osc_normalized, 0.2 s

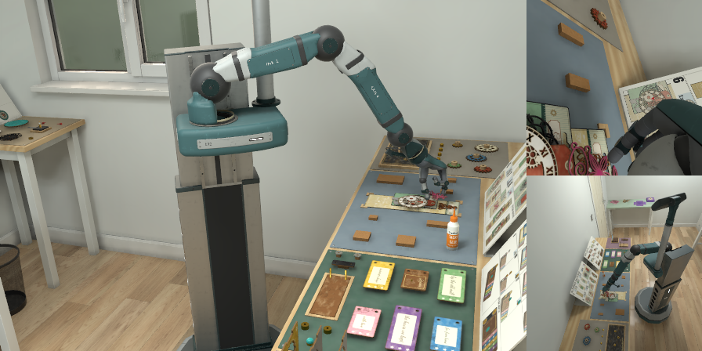R 110 665 54, 22 6 -97, -20 98 2, 28, tips 15 16 125, 16 74 125, 6 43 71. Base. Camera 1648 -98 807, -92 13 -37, 17 98 -6

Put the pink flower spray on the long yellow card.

[0.000, 0.000, 0.000, 0.000, 0.000, 0.000, 0.73, 0.000, 0.000, 0.000, 0.000, 0.000, 0.000, 0.000, 0.000, 0.000, -0.377, 0.018, -0.164]
